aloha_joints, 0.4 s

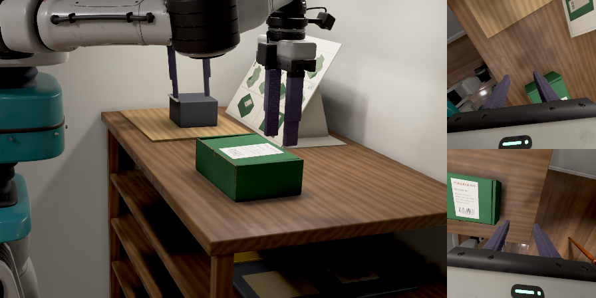R joints 95 48 -85 95 -86 99 -135, 486 -253 158, 0 0 -100, 5 -100 0, 60. L joints 91 37 -79 108 -91 100 -37, 446 147 160, 10 2 -100, 95 -29 9, 60. Torso joints 384. Base. Camera 22 -1213 430, 34 90 -27, 94 -34 3
[1.594, 0.654, -1.374, 1.890, -1.587, 1.750, -0.640, 0.47, 1.665, 0.836, -1.484, 1.659, -1.498, 1.722, -2.361, 0.47, 0.384, 0.000, 0.000, 0.000]

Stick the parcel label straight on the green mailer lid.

done
